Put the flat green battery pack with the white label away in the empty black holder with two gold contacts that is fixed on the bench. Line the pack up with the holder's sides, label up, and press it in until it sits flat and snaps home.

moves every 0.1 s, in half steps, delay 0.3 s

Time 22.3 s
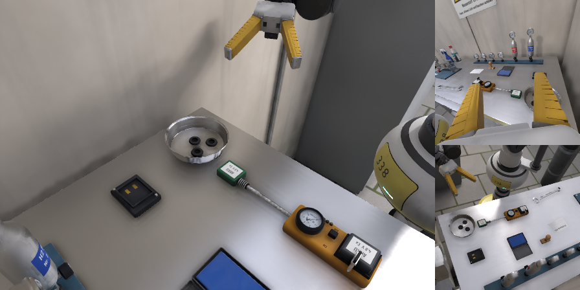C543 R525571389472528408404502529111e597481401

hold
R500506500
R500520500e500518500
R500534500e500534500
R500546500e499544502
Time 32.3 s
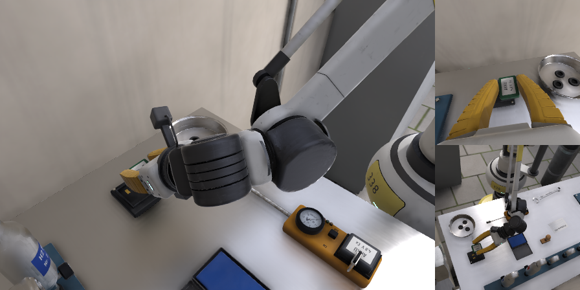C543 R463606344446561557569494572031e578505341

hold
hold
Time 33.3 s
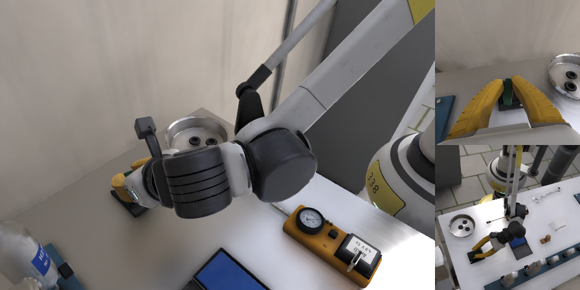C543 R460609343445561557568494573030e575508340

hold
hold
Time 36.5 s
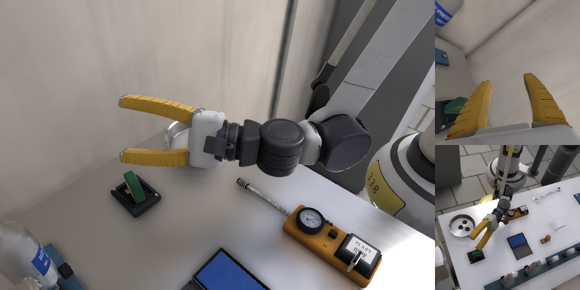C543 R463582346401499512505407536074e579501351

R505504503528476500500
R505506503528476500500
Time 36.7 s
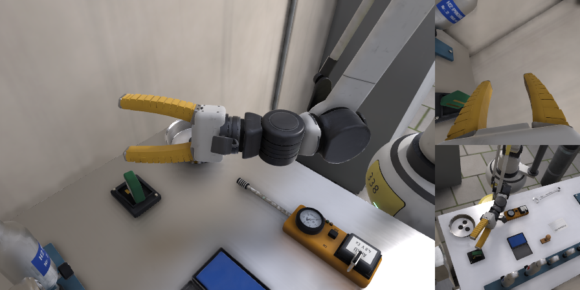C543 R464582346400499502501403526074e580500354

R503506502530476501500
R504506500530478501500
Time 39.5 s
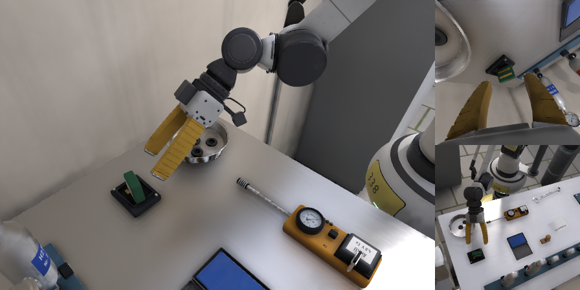C543 R473604347440570461535479409074e591492368

R502506501507496500500
hold
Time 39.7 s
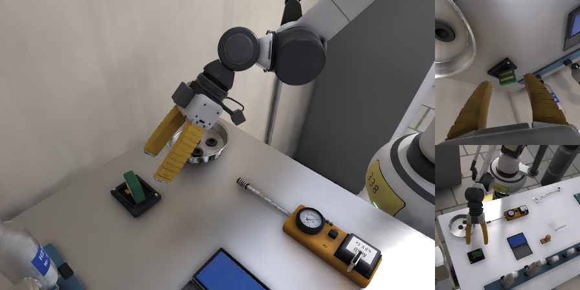C543 R473606347443574464539485409074e591492368

R500500500
hold
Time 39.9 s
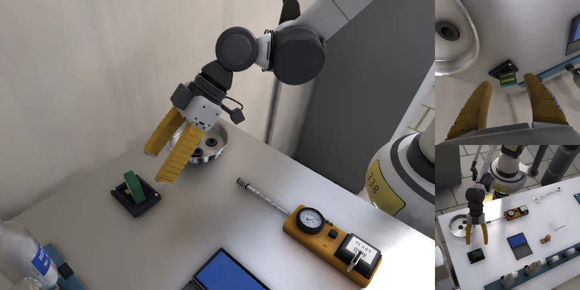C543 R473606347444575465541488409074e591492367

hold
hold
R500500500490512494500
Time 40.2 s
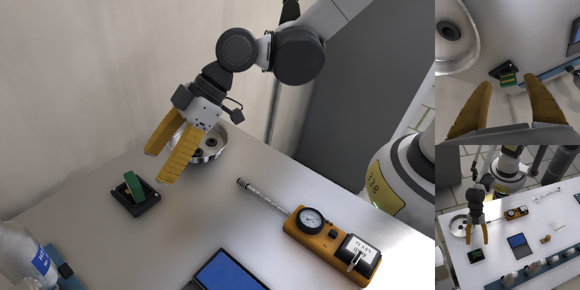C543 R473606347444575465541488409074e591492367

R500500500479528488500
R500500500467548478500
R500500500453564470500
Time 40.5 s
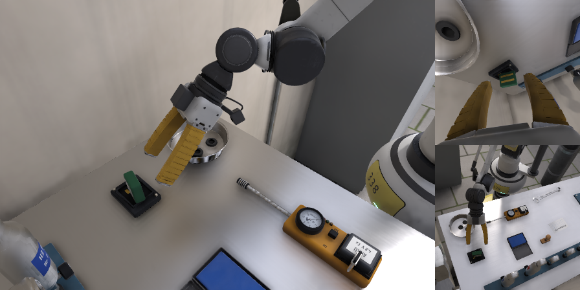C543 R473606347444575465539487409074e591492367

R500500500445572468500
R500500500441578465500
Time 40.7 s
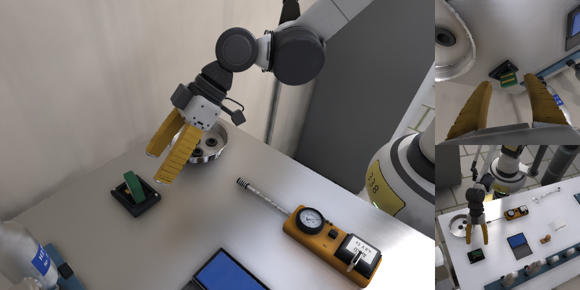C543 R473606347444575466525476406074e591492367

R500500500438582463500
R500500500438582463500
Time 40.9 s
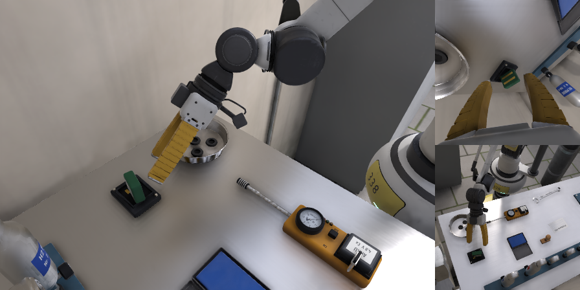C543 R473606347444575466497457410074e591492367

R500500500440580464500
R500500500438582463500
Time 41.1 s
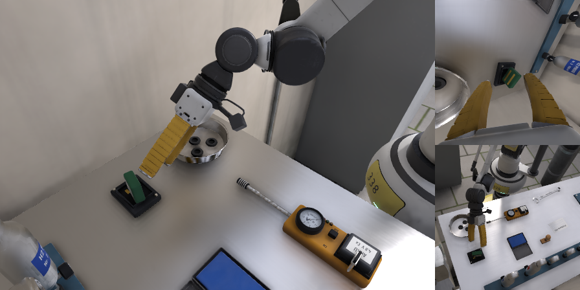C543 R473606347444575466464441428074e591492367

R500500500438582463500
R500500500440580464500
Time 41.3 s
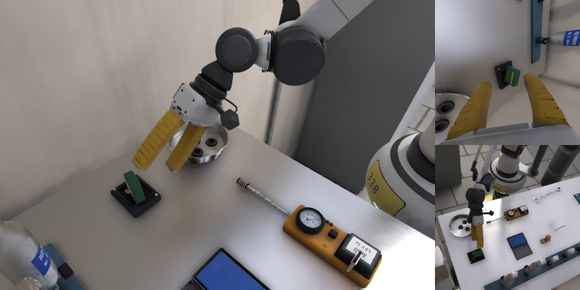C543 R473606347444575466438434457074e591492367

R500500500440578464500
R500500500440578464500
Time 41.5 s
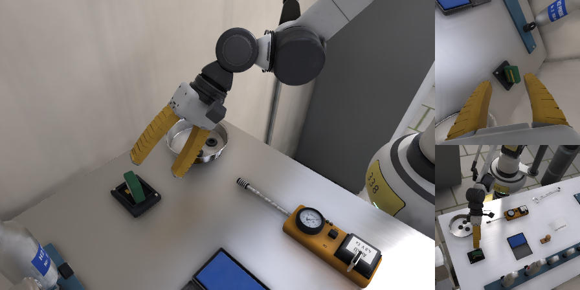C543 R473606347444575466421439495074e591492367

R500500500448572467500
R498500499457560470500
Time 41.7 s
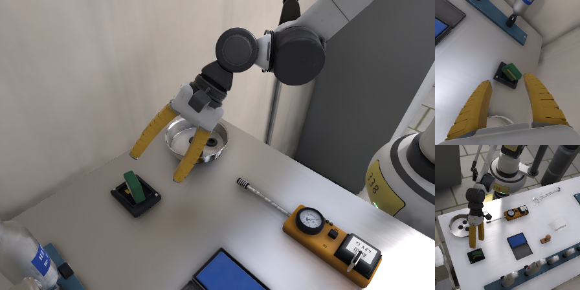C543 R473606347444575465418453533074e591492367

R493498496479536473500
R487498495501514475500
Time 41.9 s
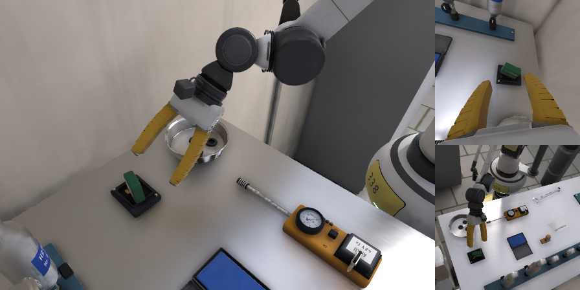C543 R473606347444575465430480569074e591492367

R482496492512504472500
R480496491514500469500
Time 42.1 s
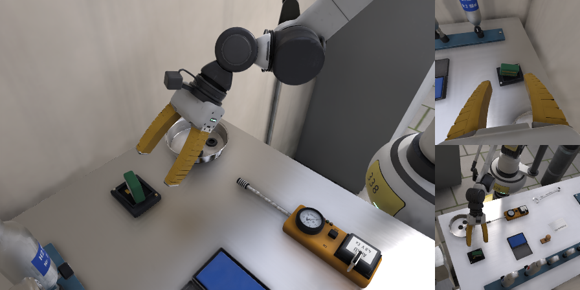C543 R473606347445577466439492579074e591492367

R477496491513500466500
R477496491515500467500
